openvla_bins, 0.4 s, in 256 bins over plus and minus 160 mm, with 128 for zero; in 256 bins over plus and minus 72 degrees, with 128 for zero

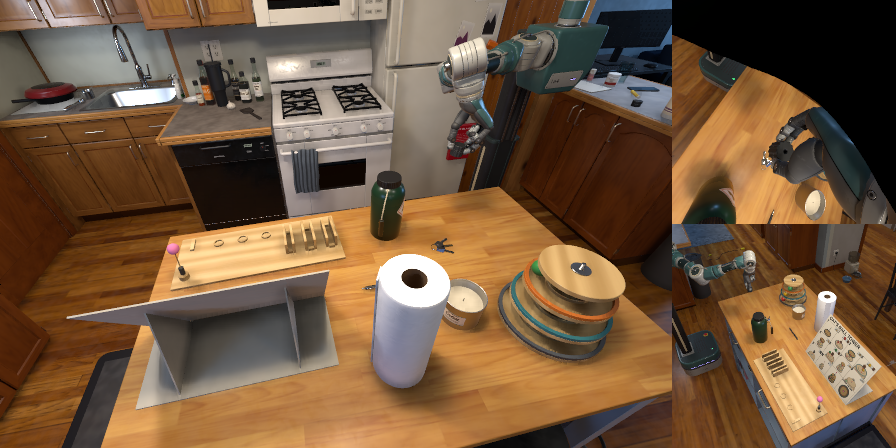R 335 -211 832, -28 76 58, 95 15 26, 26, tips 15 25 124, 23 65 126, 6 67 125, -10 43 56, -22 42 51. Base. Camera 667, -4 -77 -64

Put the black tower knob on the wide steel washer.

127 127 129 128 128 128 30 128 128 128 128 128 128 128 128 128 128 128 128 128 128 128 157 127 128
